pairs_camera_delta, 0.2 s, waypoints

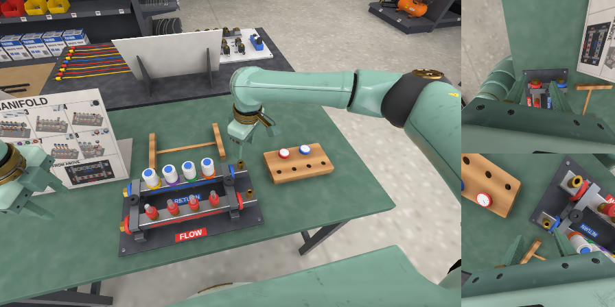R 40 -20 616, 0 61 79, -54 67 -51, 59. L -370 101 437, 0 61 79, 5 -79 61, 47. Base. Camera 630, 0 -61 -79

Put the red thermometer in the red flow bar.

R: position x=+50 y=-10 z=+20 rotation rx=+0.6 ry=-0.1 rz=+0.2 | L: position x=+0 y=+0 z=+0 rotation rx=-0.5 ry=-0.4 rz=+0.0 | base forward=+0 left=+0 turn_left=+0.0
